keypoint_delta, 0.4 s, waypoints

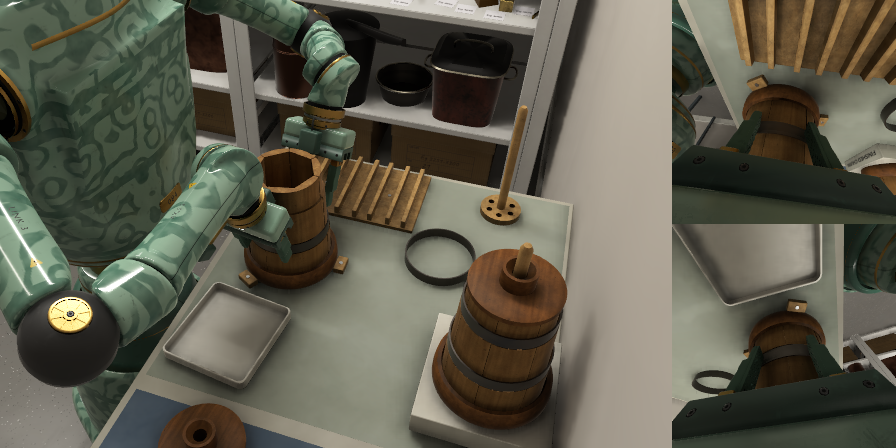R -112 720 707, 14 94 31, -90 -2 44, 61. L -50 723 837, -19 89 -42, 90 -1 -43, 61. Base. Camera 796, 0 69 72, 100 0 0

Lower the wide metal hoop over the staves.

R496485490544501481456499525 L505489509540499477453497520 B500500500
